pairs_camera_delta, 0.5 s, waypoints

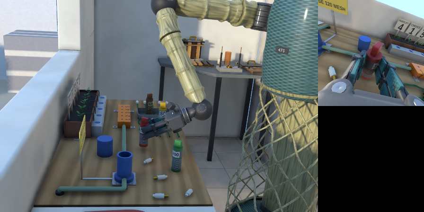R -46 95 1380, -93 35 7, -6 -33 94, 34. Camera 633, 6 -94 -33

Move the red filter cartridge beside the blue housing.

position x=+0 y=+12 z=+3 rotation rx=+0.0 ry=+0.1 rz=-0.2 grip=-11
